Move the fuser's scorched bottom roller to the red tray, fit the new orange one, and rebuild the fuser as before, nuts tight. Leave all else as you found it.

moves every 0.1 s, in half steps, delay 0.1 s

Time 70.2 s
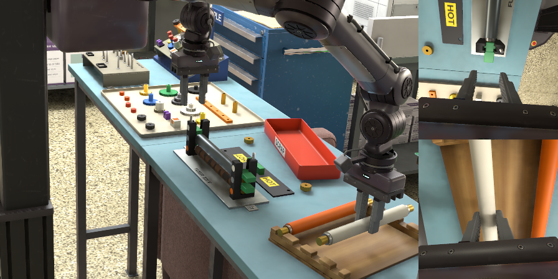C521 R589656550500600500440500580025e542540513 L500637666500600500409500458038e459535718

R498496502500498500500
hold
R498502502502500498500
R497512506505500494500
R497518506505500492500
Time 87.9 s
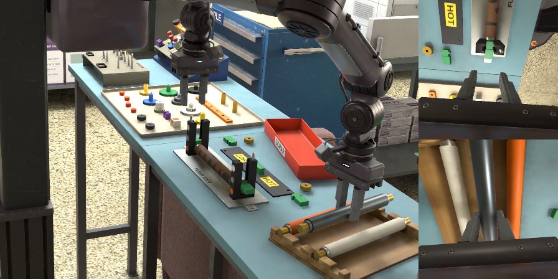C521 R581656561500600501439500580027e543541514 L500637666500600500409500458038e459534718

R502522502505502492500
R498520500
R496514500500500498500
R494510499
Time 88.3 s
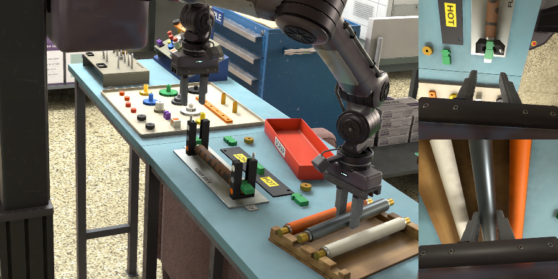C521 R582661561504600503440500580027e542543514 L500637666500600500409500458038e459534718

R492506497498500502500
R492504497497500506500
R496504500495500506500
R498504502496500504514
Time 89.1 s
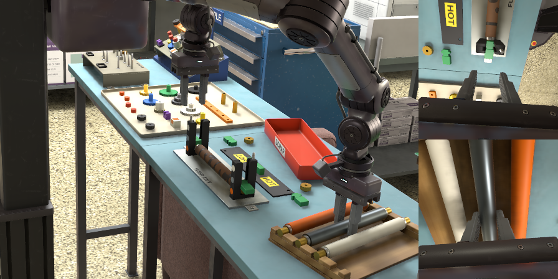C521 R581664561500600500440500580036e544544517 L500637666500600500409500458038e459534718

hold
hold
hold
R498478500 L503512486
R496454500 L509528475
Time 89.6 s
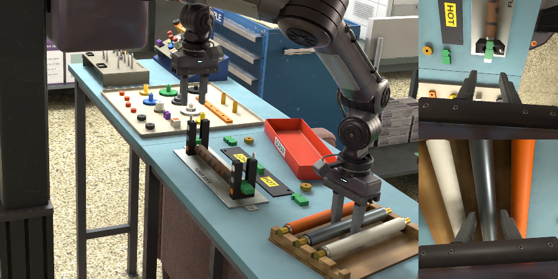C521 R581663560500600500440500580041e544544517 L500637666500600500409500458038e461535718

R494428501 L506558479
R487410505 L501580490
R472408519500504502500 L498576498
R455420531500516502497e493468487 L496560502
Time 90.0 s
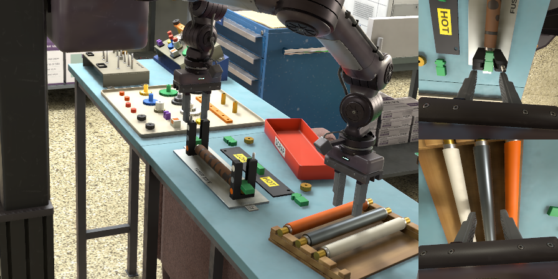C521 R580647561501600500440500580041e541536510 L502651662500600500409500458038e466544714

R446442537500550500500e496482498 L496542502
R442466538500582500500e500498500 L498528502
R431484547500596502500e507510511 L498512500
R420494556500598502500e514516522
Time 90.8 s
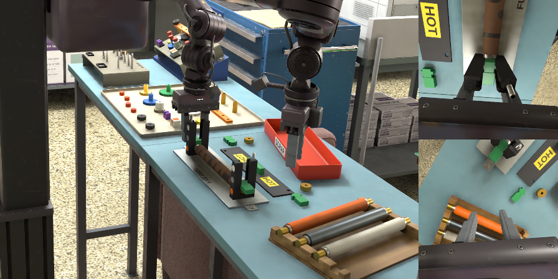C521 R549636582500600500550500586038e544538516 L501660662500600500409500458038e467548713

R424512552500584500500
R437528542500572500500 L498500500
R459558526502544502500
R481586510502518502500
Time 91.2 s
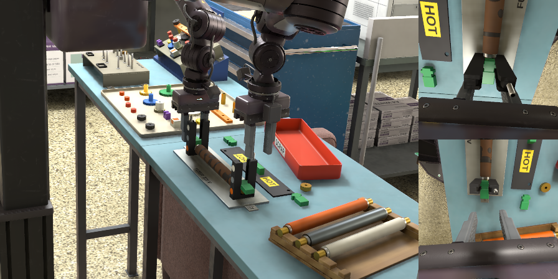C521 R534640593500600499589500545038e547545527 L501660662500600500409500458038e467548713

R494584499500504500500
R498564498e500526516
R498544498
R498528500502500500474 L498498500500500500474
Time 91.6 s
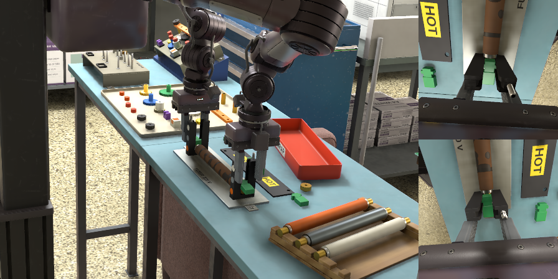C521 R533657593500600499591500541038e547552530 L501660662500600500409500458038e467548713

R498514500
R500504498 L498500500
hold
hold
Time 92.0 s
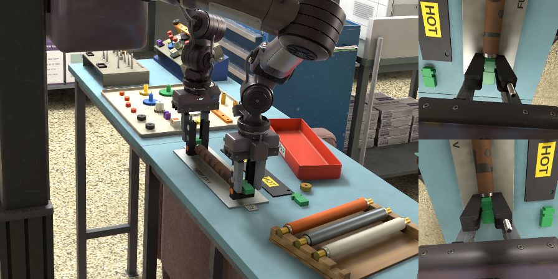C521 R533660593500600500591500541032e546553530 L501660662500600500409500458024e467548713

hold
hold
hold
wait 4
R498482500 L498482500
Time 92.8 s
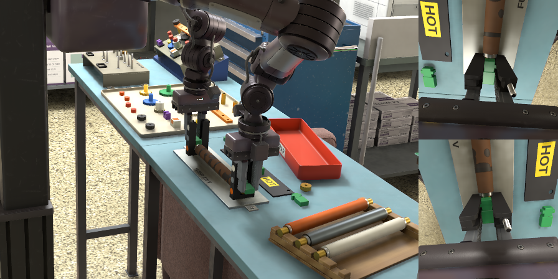C521 R533660593500600500591500541021e546553530 L501660662500600500409500458021e467548713

R498464500 L498464500e499474506
R498452500 L496452500
R496448500 L496446500
R496444500 L498444500
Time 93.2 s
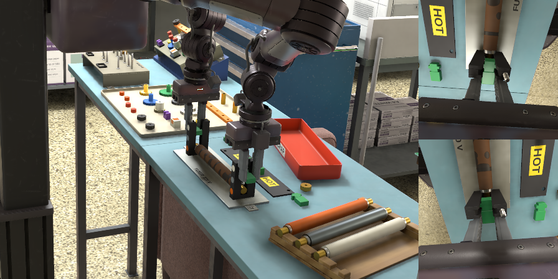C521 R533652593500600500591500541021e547550529 L501652662500600500409500458021e466544714

R500444498 L500444502
R518444498 L510444517
R541448496 L525450535
R567476495e500476498 L541478552
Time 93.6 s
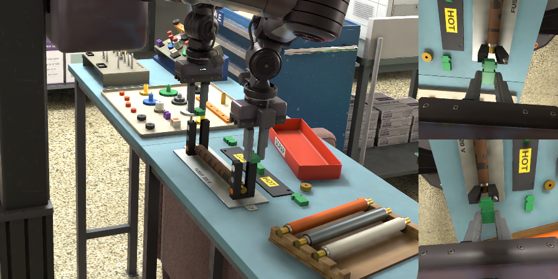C521 R537638593500600500591500541021e547543525 L504638666500600500409500458021e462536717

R583512493 L552512564
R571552495 L543552555
R545580497 L527580535e521532488
R521592496e501540526 L510592517e526542485
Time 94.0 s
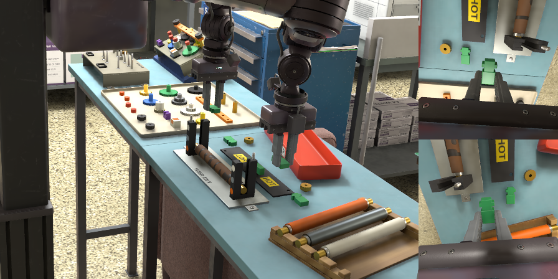C521 R552648592499600500591501541021e547546526 L513648677499600500409499458021e464539716

R504588496 L501586506e522548482
R498568498 L496570500e520540482
R496550498500500498500 L496552500
R496534500 L498534500
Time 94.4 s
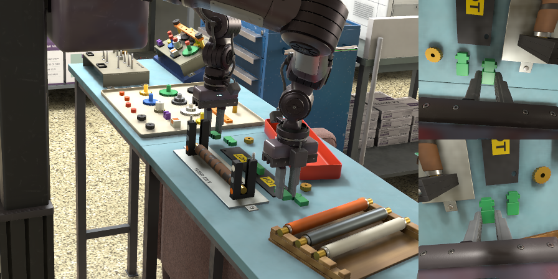C521 R553664592500600500591500541021e547553531 L514664678500600500409500458021e467547713

R498524500500500500517 L498522500500500500517
R500510500 L498510498
hold
hold
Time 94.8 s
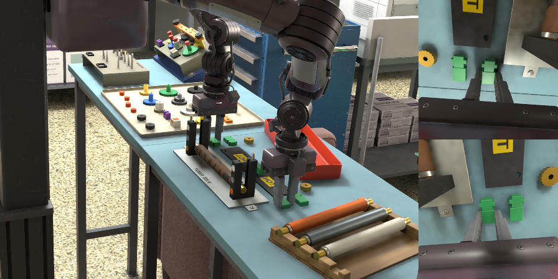C521 R553667592500600500591500541028e546554532 L514668678500600500409500458035e468549712

hold
L498498500
R496498500
hold
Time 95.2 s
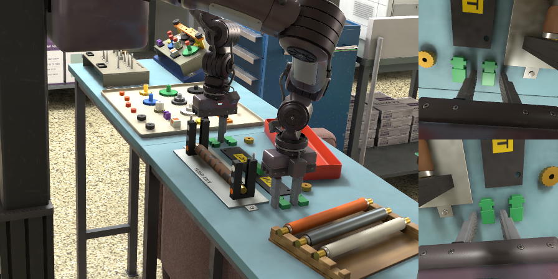C521 R553668592500600500591500541038e546554532 L514668678500600500409500458038e468549712

hold
hold
R498478500 L498482500
R498454500 L498460500
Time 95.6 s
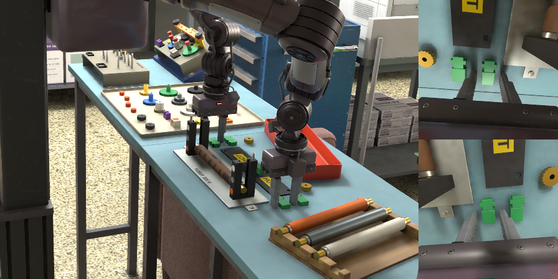C521 R553666592499600500591501541038e547554531 L514666678500600500409500458038e468549713

R498428500 L498436498
R494406497 L498416496e489456513
R484396496 L497406486e493452509
R467404493 L499408470e502456502
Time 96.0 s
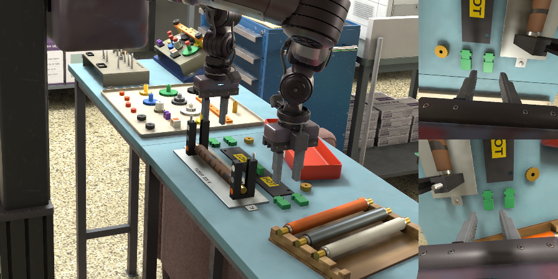C521 R552647592500600500591500541038e547545525 L514649677500600500409500458038e464540716

R439430490 L502422446e521468490
R421460488 L504440424e540480478
R429486489 L501466408e554496465
R450498493 L504484400e565504454
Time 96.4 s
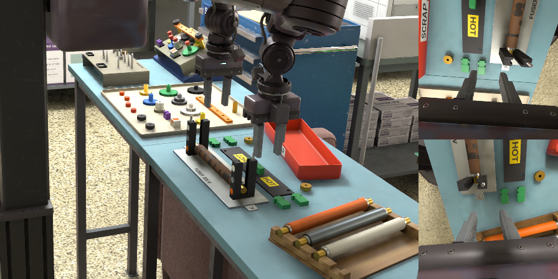C521 R538636590500600500591500541038e546541521 L515636662500600500409500458038e471535712

R472502495 L505496398e566512446
L505498398e564512440
L505502398
L502510404
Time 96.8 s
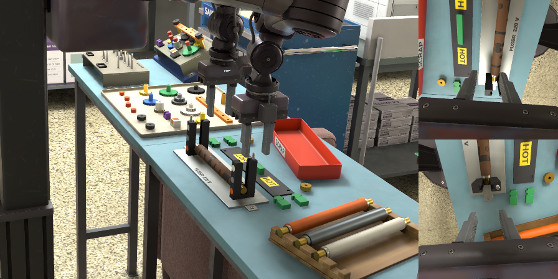C521 R535637589500600500591500541038e546542521 L516636639500600500409500458038e485537699

R496500500 L500538426500500498500
L499568454
L500586480
L498588498e504548478
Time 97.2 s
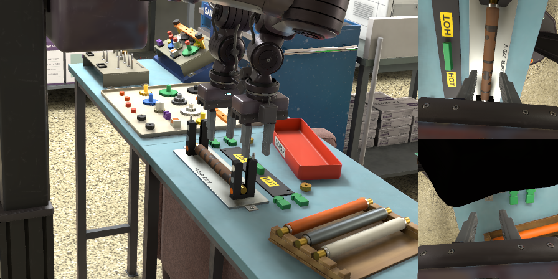C521 R535637589500600500591500541038e546542521 L517649627500600501409500458038e492547688

L498572504e502536484
L498552502
L498534502
L496522502
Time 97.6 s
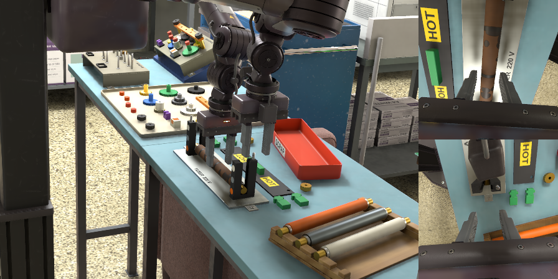C521 R535637589500600500591500541038e546542521 L517662628500600500409500458038e492554685

L496510500
hold
hold
L498498502500500500478
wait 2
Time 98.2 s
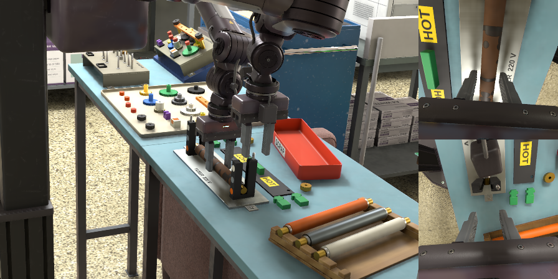C521 R535637589499600500591500541038e546542521 L517664628500600500409500458038e492555685

hold
hold
hold
hold
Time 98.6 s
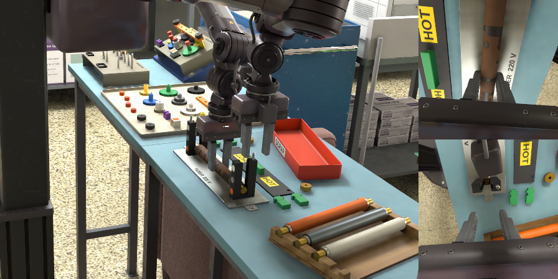C521 R535637589500600500591500541038e546542521 L517664628500600500409500458025e492555685

hold
hold
hold
R496500502
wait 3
R511494493500496498500 L496482502
R526488487500488498500 L496462502
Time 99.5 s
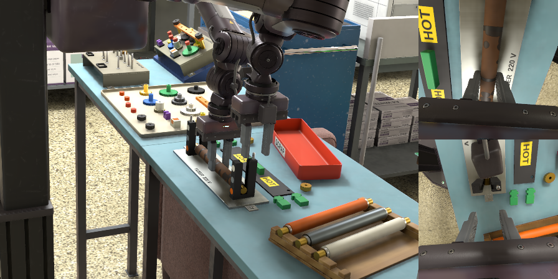C521 R536637588500600500591500542038e545542521 L517662628500600500409500458025e492554685

R536490482500454500500e494484483 L498448502
R542496478500420500500e494480483 L498440502
R555498474500406500500e494478483 L498438502
R564498468498400500500 L496440500
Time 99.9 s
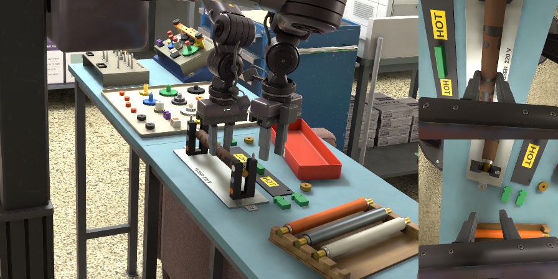C521 R546636584500600500558500581038e544538516 L517650628500600500409501458025e492547688

R570498465498400498500 L496440500
R570498465500402498500 L502440504
R566500465500402500500 L518442518500502500500e497458512
R562502468500402500500 L539448534500506498500
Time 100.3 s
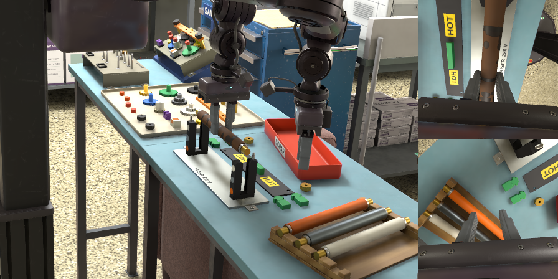C521 R562636576500600500487500599038e542535512 L519637629500600500409501459025e491540691

R553514475500412498500e505488511 L561468553500508496500
R544530480500428498500e509498515 L576488564500510496500
R531556487500458498500e512518523 L581498569503510494500
R515578491 L583498569503510494500
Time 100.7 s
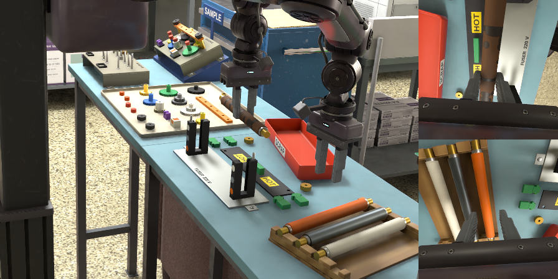C521 R573643571500600500440500580038e543536515 L535634642503600501406503466025e489535694

R505568494 L584496567503510494500
R498546498 L582496565501510494500
R496520500 L580496567501512494500
L579498569503512494500
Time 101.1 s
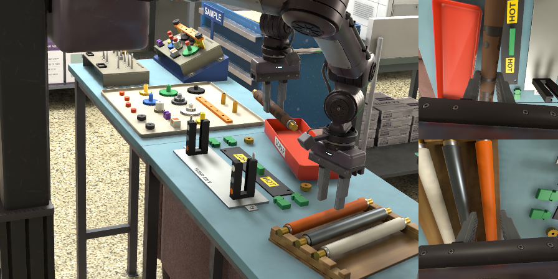C521 R574655570500600500439500579038e544541518 L554634657506600501404507474025e491534692

R496496502 L578512564503510494500e528510459
L568530557503510494500
L546556537
L520576518
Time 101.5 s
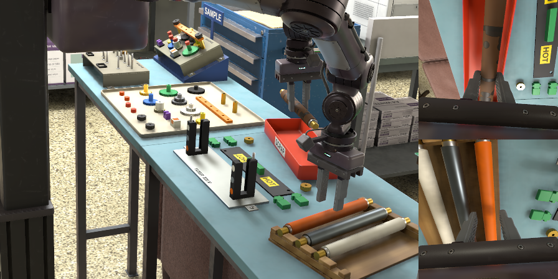C521 R574655570501600500439500580038e544541517 L569641669510600502402510481025e496540683

L501570506
L496544502
L492520499
hold
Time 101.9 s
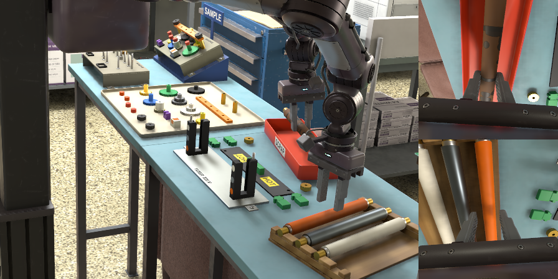C521 R574655570501600500439500580038e544540517 L570652670510599502402510481025e497547679

L494498499
hold
hold
hold
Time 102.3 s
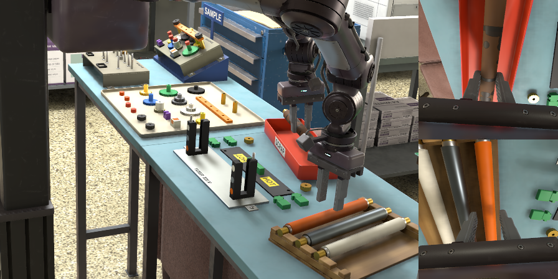C521 R574655570501600500439500580038e544541517 L570653670510599502402510481025e497548678

hold
L492496501
hold
hold
L494496501
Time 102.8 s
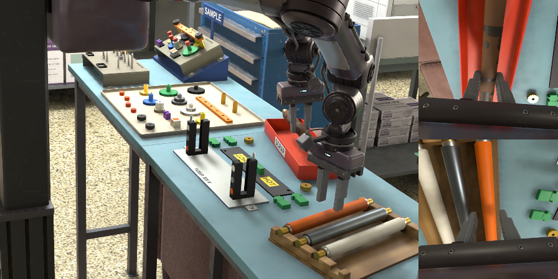C521 R574655570501600500439500580038e544541517 L570652670510599502402510481025e497547679

hold
hold
L494514499
L492532497
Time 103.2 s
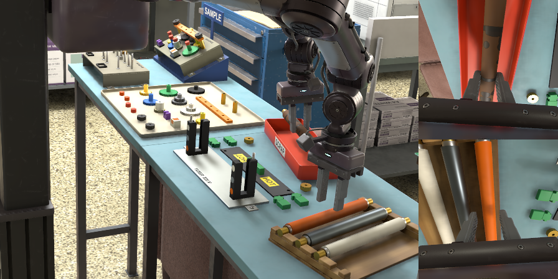C521 R574655570501600500439500580038e544541517 L570654670510599502402510480025e497548678

L494540497
L496540500
L494534499
L494524501500500500510
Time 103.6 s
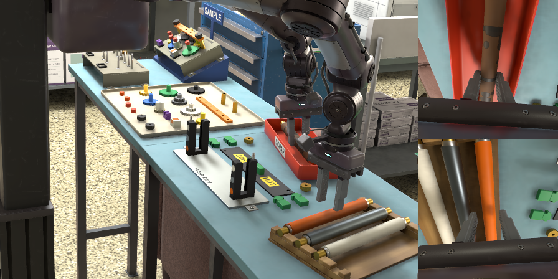C521 R574655570501600500439500580038e544541517 L569663669510600502402510481025e497556673

L496510502500500500509
L494500499
hold
hold
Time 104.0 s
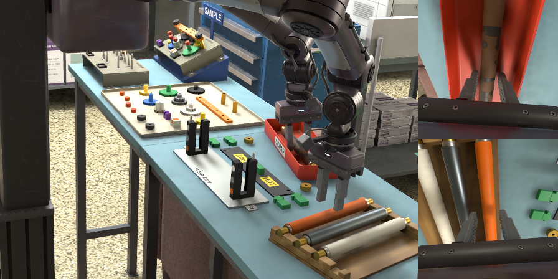C521 R574655570501600500439500580038e544540517 L570665669510600502402510481034e497557671

hold
hold
hold
hold
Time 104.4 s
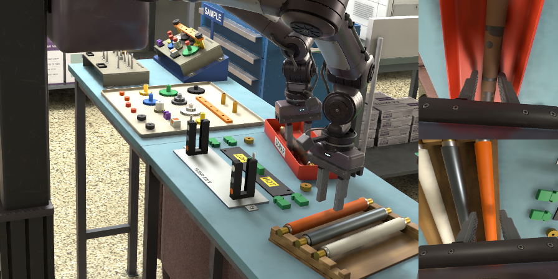C521 R574655570501600500439500580038e544541517 L570665669510600502402510481034e497557671

hold
hold
R498510502
R498522504
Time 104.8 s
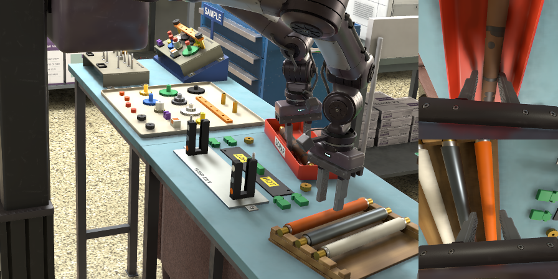C521 R574656571501600500439500580038e544541518 L570665669510600502402510481034e497557671

R498528502 L494498501
R498526500
R498524502
R496522502
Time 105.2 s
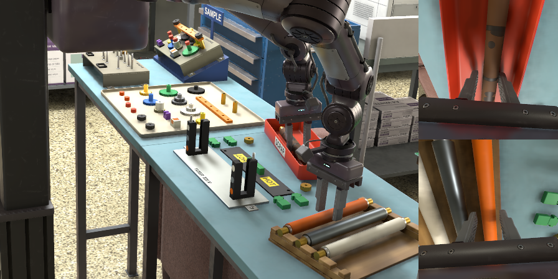C521 R574662571500600500439500579038e545544520 L570665669510600502402510481034e497557671

R496512500
hold
hold
R498496502500500500479
hold
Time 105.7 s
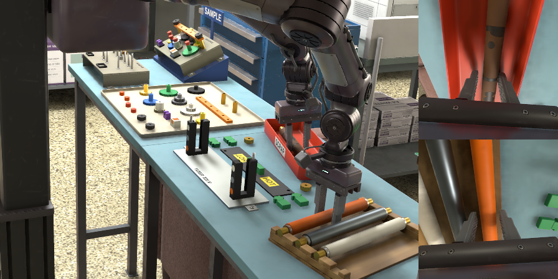C521 R574664571500600500439500580038e545545521 L570665669510600502402510481034e497557671

R498498502
hold
hold
hold
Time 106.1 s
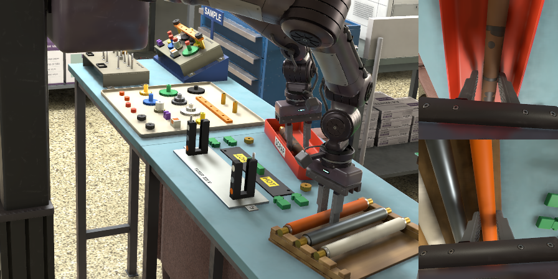C521 R574664571500600500439500580025e545545521 L570665669510600502402510481034e497557671

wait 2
R496480500 L494482501500500500505
R496456500 L492466501
R498426504 L492444503
R491406507 L490426501
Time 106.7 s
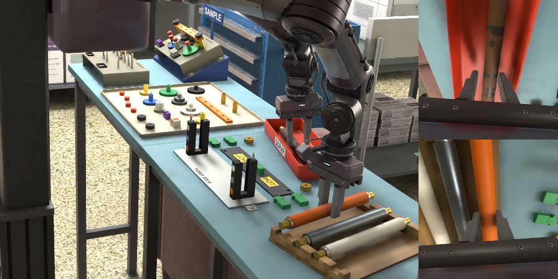C521 R574655571501600500439500580025e544541517 L569658669510600502402510481039e497552676

R478400518e497456490 L492414501e497442528
R467408531498506502500 L488414501e493440525
R455432544498532502500 L466424500498498500500
R446456555500560500500 L442440500498496502500
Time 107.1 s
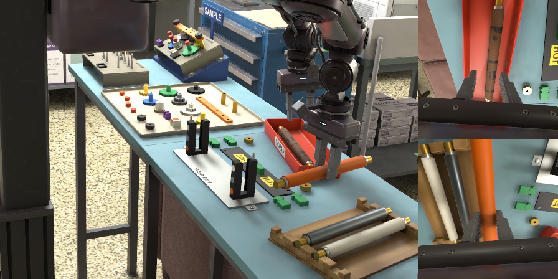C521 R568637577500600500448500586025e543534515 L566640669510599502403510480039e494538687

R435476566500572500500 L422464500498494504500
R426488573500576500500e523510549 L410486499498490504500
R422494576500574500500e525510565 L404498498500490504500
R422498576500570500500 L404500496500490504500
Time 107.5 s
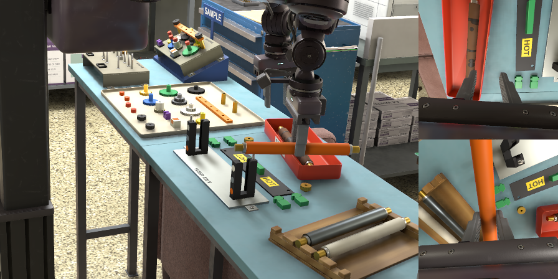C521 R553633592500600500502500600025e547536525 L548636669508600502404508474039e484533700

R422500576502568500500 L404502496497492506500
R424498577502568500500e517502588 L406502498497492506500
R424498577500568500500e514494594 L406502496500492504500
R424496577500570500500e506494599 L406502496500492504500e457498530
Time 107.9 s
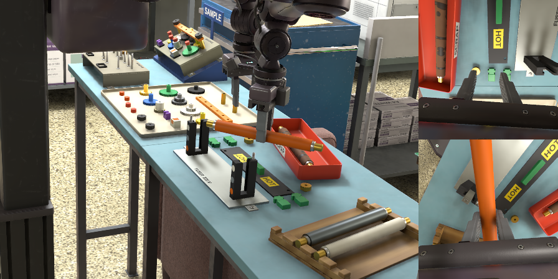C521 R536634609501600500551500586025e551537543 L527636668505600501406505468039e473534710

R422496574500570502500e500500599 L406502496498490504500e459496530
R424500573502566500500e492498600 L406502496497490506500
R438512560502556500500e487510583 L412502497499492506500
R455522546500544500500e485524565 L424498496500494504500
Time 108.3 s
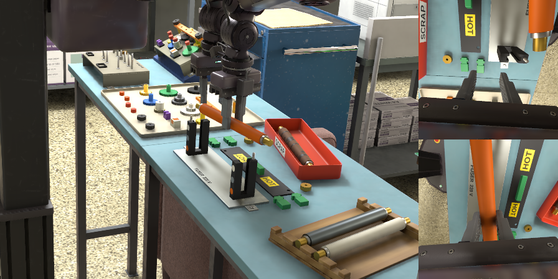C521 R520635625500600500585500552025e549538564 L507637667502600500408502461039e463534716

R474534521500526500500e490528535 L444500494500496502500
R491534505502508500500 L464500494500496502500
R500520496 L483500494
hold
